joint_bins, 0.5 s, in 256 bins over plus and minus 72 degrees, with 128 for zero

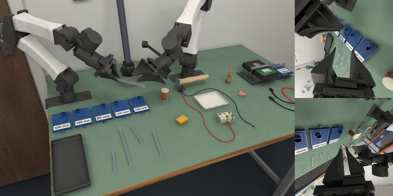R joints 47 -50 148 34 72 27, 150 -95 119, 25 73 -63, -55 64 53, 13. L joints 47 -17 137 14 61 74, 190 -18 138, 7 -79 -61, -20 58 -79, 46. Camera 934 -261 618, -74 29 -60, 35 94 2

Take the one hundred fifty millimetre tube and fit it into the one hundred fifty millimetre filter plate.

129 128 128 128 128 128 9 130 130 128 126 129 130 156
